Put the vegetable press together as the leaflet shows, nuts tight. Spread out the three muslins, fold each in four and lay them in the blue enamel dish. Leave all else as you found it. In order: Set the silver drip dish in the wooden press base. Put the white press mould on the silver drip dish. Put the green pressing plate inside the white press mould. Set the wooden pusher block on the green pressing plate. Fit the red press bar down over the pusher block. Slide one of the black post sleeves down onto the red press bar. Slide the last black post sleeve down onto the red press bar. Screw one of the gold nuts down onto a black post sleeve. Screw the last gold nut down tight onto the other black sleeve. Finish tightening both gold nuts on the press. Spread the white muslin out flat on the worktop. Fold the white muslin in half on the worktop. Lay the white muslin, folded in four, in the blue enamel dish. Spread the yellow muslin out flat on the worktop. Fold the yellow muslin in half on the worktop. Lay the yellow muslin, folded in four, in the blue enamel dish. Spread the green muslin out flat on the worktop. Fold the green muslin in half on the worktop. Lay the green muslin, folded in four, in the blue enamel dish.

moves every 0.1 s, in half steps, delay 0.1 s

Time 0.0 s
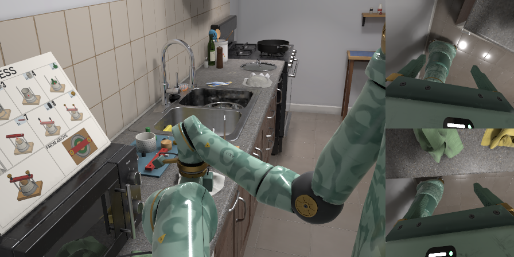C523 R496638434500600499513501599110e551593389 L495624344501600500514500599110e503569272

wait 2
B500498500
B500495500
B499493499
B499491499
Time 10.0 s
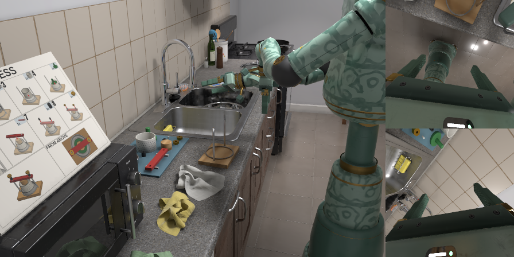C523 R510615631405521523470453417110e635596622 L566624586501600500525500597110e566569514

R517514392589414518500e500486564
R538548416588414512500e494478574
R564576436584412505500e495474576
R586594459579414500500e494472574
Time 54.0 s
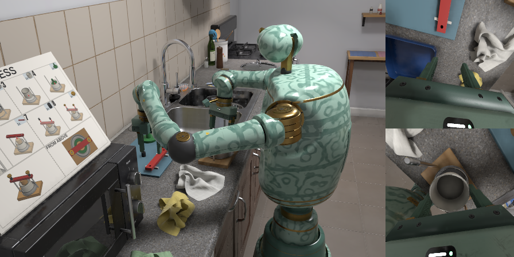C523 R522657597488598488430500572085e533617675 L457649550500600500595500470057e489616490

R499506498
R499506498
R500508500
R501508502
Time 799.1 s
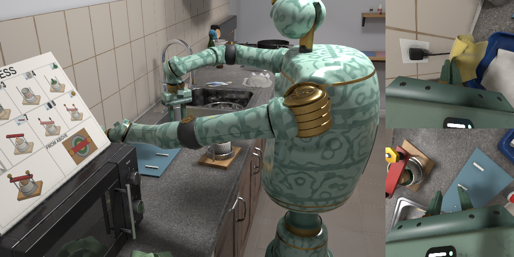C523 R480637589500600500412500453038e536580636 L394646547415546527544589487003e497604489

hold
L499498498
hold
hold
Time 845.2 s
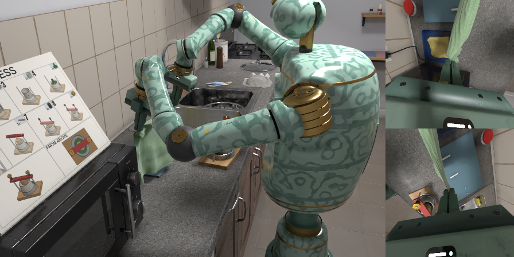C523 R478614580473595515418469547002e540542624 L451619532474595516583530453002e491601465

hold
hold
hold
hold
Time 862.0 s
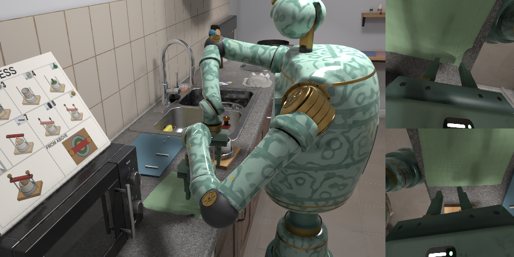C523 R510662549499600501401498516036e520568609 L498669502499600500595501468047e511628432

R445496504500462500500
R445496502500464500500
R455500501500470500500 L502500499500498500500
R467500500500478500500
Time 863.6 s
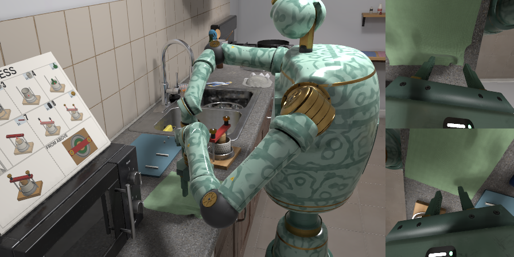C523 R494661550500600500402500479040e519574609 L497669503500600500583500444069e512629434

L499506502500530500500
L499506502500530500507e508514508
L498508501500528500500
R500498500 L500512500500528500500
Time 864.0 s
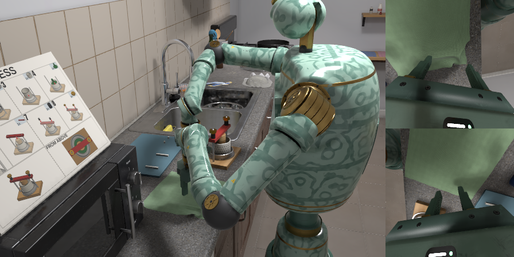C523 R494661550500600500402500479040e519574609 L496670504500600501568500427083e513631435

L500524500498524501500
L502536499498516501500
L502538499500510500500
L500528500500506500500
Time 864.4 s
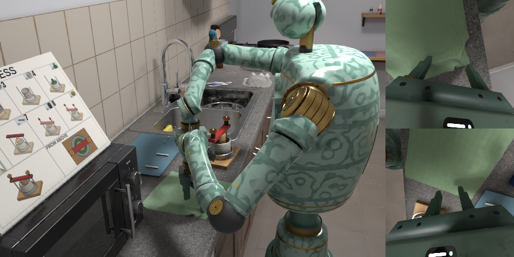C523 R493661550500600500402500479040e519573609 L496677504501600500556500417083e516635436

L500514500e514514505
hold
hold
L502500499
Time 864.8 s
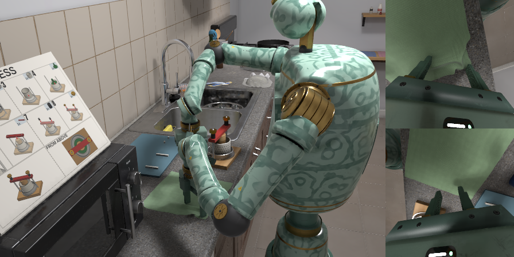C523 R494661550500600500402500479040e519573609 L496679504500600500555500416083e519638437

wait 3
L500502500
L500504500
L502504499
L502504499
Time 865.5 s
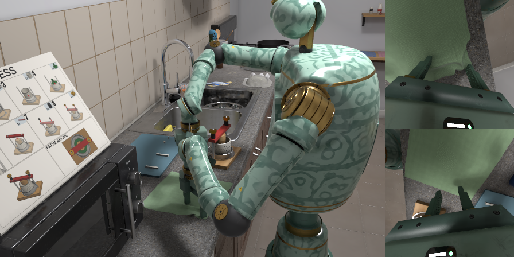C523 R494661550500600500402500479040e519574609 L496680504501600500555499416083e519639437

L500504500
L501504502
L500504500
L502506499
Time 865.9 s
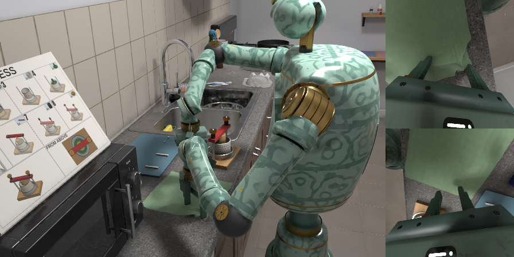C523 R494661550500600500402500479040e519573609 L496681504500600500555500416083e520639437

hold
L502504499
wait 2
L502504499500500500504
L501504498
L503504495500500500504
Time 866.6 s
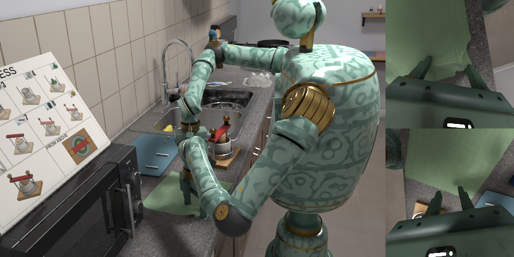C523 R494661550500600500402500479040e519574609 L496681504500600500555500416086e520639437

L505504495
L505504495500500500504
hold
L503504495500500500503
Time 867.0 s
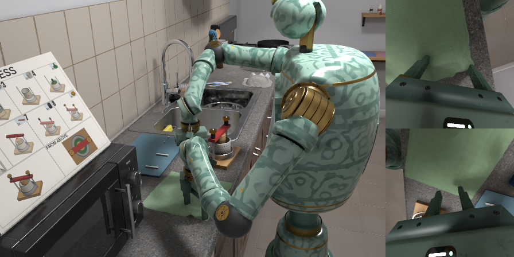C523 R494661550500600500402500479040e519574609 L497681503500600500555500416094e520639436

L503504495
L503504495500500500503
L505504495
L505504495500500500504
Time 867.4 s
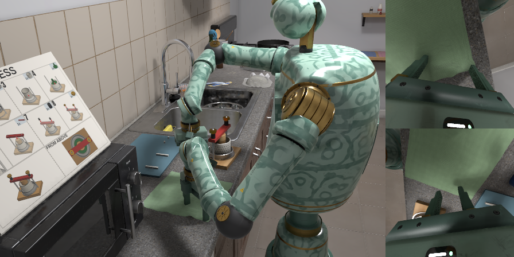C523 R494661550500600500402500479040e519574609 L497681503501600500555500416100e520639436

hold
L503504495500500500503
L505504495
L503504495
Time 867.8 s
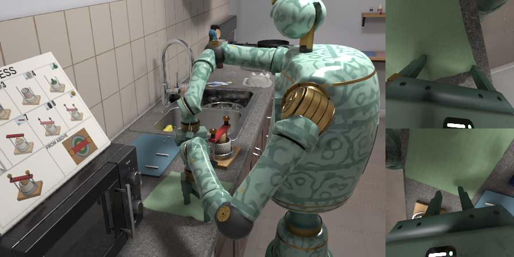C523 R494661550500600500402500479040e519574609 L498681502501600500555500416107e521639435

hold
hold
R494500500500494500500 L501490498
R486500502500488500500 L501476498501498502490
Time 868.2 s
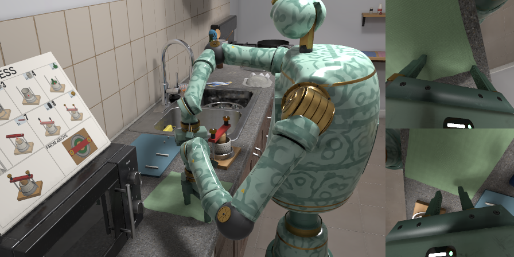C523 R493661550500600500402500478040e519573609 L498681502501600500555499416107e521639435

R478500502500482500500 L502464499501490502490
R472500503500480500503 L507462502500480500488
R471502501500478500500 L512466505500472500500
R471504499500476500500 L517474508500468500490
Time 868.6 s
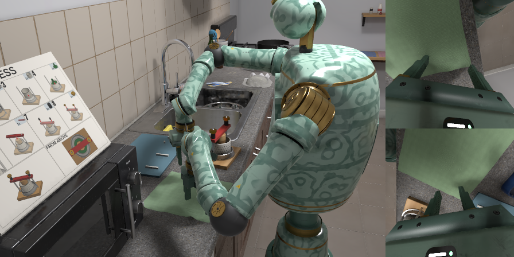C523 R488661550500600500406500466043e519576609 L499674502500600500563500423093e517635434

R471504499500476500500 L517482510500466500500
R471504499500478500500 L518486512500466500496
R470502497501478502500 L518490512502466499500e492496508
R472504495499478502503 L515494511502468499496e496498507
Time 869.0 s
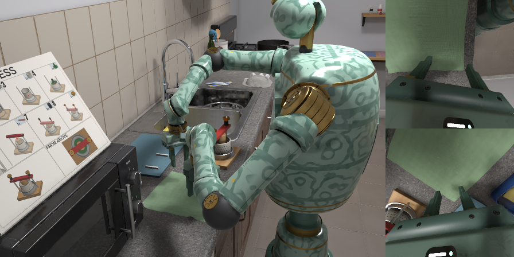C523 R482662550501600500414501450043e518579607 L502670504499600500581500441082e513631434

R474506494498476501500 L515496509500468500500e494496508
R474506494500476500500 L515496509500466500496
R476506494501476502500 L515498511499466498500
R475506492501478502500 L513496511500466500496
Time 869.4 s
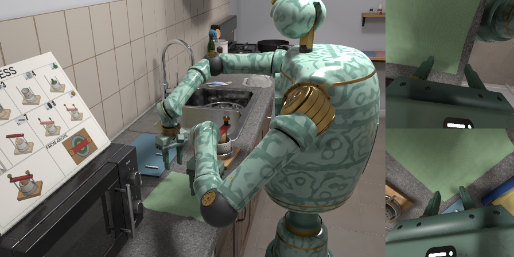C523 R475664548500600500425500434046e516584603 L506669506500600500594500465074e511630436

R475506492500478500500 L513496511500466500500
R475508492500476500500 L513498511502468499496
R477510492501476502500 L513498511502468499500
R478512487499478502500 L515498511500466500496e495500512
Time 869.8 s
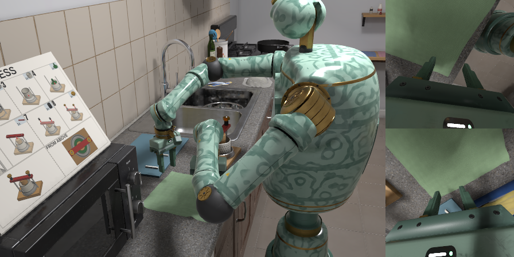C523 R470665546500600500438501422046e515588598 L508669508500600500599500490066e509628438

R478514487498478501500 L513498511500466500500
R478518485500476500500 L513498511500466500496
R477520483501476502500 L511498510500468500500
R481520482501478502500 L510498508502468499497
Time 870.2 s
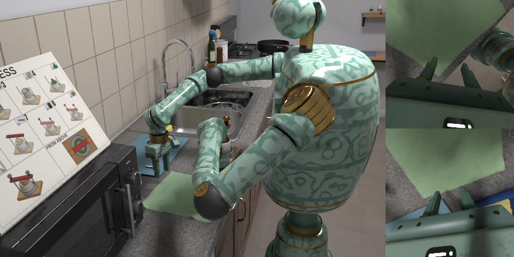C523 R465669543500600500452500412046e515593592 L511669511500600499599500514058e507627440

R486516485501482502500 L510498508502466499500
R489510490499488502500 L510500508500466500500
R495506495498494501500 L509500510500468500500
R498502499500498500500 L508500508500468500497e498502509
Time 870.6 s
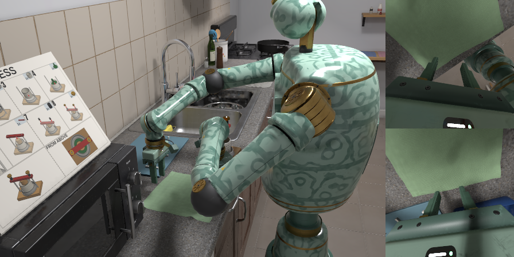C523 R463672541500600500461500408046e515596588 L513668512500600500593500536055e506626441

L508502508500466500500
L508504508502466499500
L508504506502468499500
L508504506500468500500
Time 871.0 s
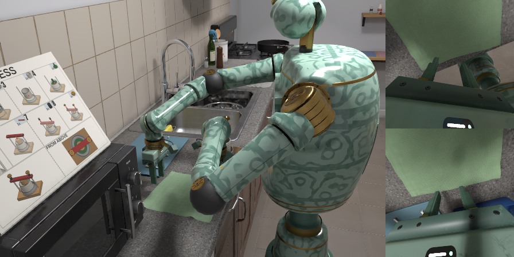C523 R462672541500600500461500408046e515596587 L514669514500600500582500558052e505626443

L508506506500466500500
L506506507500466500496
L506506507502468499500e503508505
L506506507502468499496e505508505
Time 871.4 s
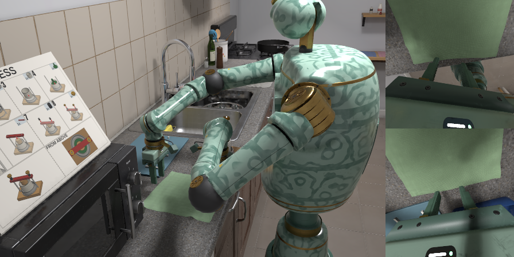C523 R462672541500600500461500408046e515596587 L515670515500600500565500576048e505626445

L506508507500468500500e503506505
L505508505500468500500
L505508503500474500500
L503506503500480500500
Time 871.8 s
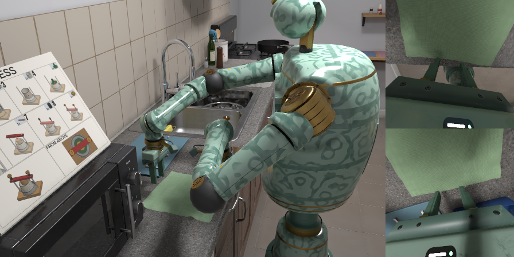C523 R462672541500600500461500408046e515596587 L516672517500600500545500589046e505627446

hold
hold
hold
R500504500 L500502500502500499500
R499510498 L499508502
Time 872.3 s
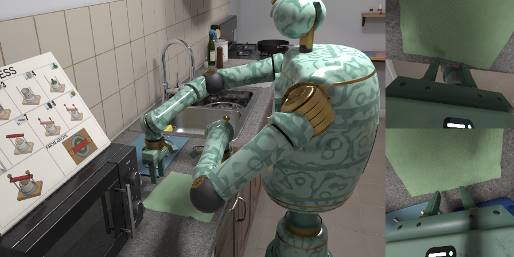C523 R462672541500600500461500408046e515596587 L517673517500600500540500592046e506628446

R499514496 L499514504
R499518496 L500516506
R499522498 L501518504500498500500
R500522500 L501518502
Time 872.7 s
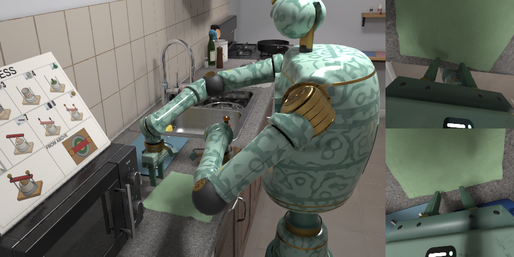C523 R462676540500600500461500408046e515599585 L516676518501600501539499592046e507630446

R500516500 L500516500
R500512500 L500512500
R500506500
hold
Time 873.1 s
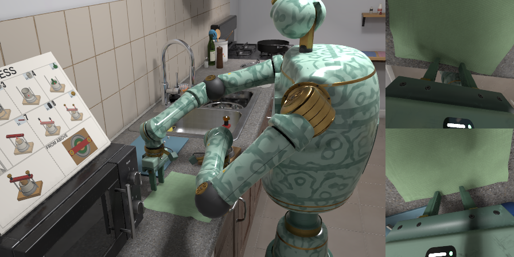C523 R462679540500600500461500408046e516601583 L516679518501600501539499592046e509631446

hold
R502502499 L500500500
R502504499 L500504500
R500506500 L502506499
R500508500 L502506499
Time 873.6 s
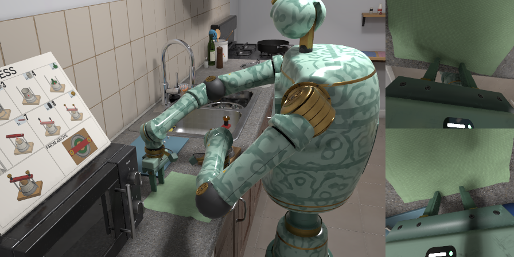C523 R462680540500600500461500408046e516601583 L516680518500600501539499592046e509632446

R502508499 L502506499
R502510501 L500506500
L500508500
R502508499 L500508500
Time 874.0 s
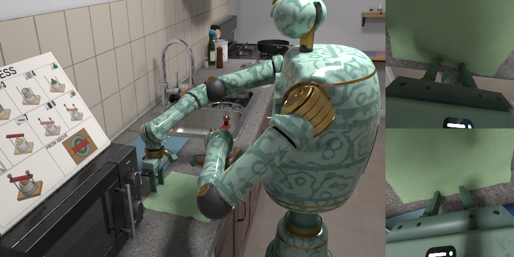C523 R462680540500600500461500408046e516602583 L516681518500600501539499592046e509632446

hold
L500506500
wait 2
R502508499500500500494 L500506500500500500493
hold
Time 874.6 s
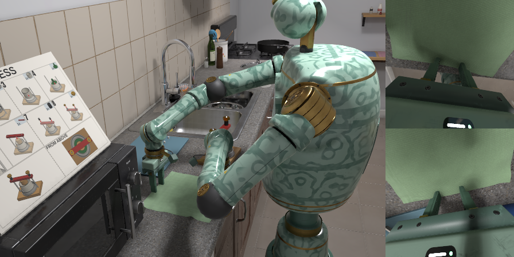C523 R462680540500600500461500408046e516602582 L516681518500600500539500592046e509632446

hold
hold
R502508501498500499497 L500506500502500499497
R502508501498500499497
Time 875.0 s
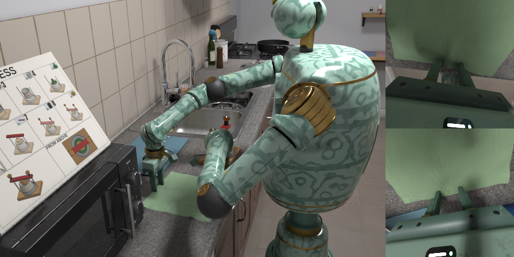C523 R462680540500600500461500408038e516602583 L516681518500600501539499592037e509632446

R501508502500500500500
L500504500
R500508500500500500495 L500506500500500500495
hold
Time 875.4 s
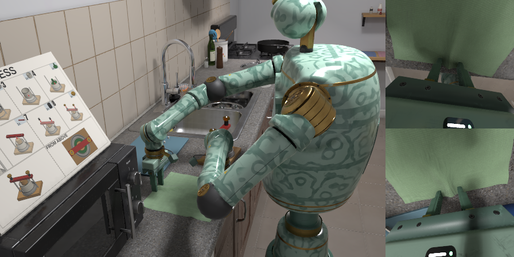C523 R462680540500600500461500408033e516602583 L516681518500600501539499592032e509632446

hold
hold
R502508501500500500496 L500506500500500500496
hold
